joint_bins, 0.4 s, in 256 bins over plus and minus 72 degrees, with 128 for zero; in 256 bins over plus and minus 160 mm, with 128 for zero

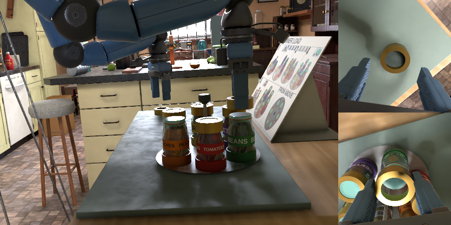R joints -11 34 67 0 -102 -165, 626 -113 147, 0 0 -100, -8 -100 0, 55. L joints 32 7 97 0 -104 -1, 418 425 82, -1 0 -100, -52 86 0, 75. Torso joints 815. Base. Camera 511 -881 290, -5 98 -20, 100 4 -7

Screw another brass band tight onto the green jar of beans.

128 128 129 128 127 128 122 128 128 128 128 128 128 203 128 128 128 128
